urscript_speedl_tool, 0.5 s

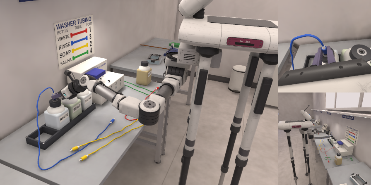R -419 609 1133, -84 50 22, 25 -1 97, 15. Base. Camera 823, 2 45 89, 100 -4 0

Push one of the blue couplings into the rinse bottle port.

speedl(in_tool([-0.020, 0.000, 0.012, 0.00, 0.00, 0.00]), a=5)
rq_move(254)
set_base([0.000, 0.000, 0.000])
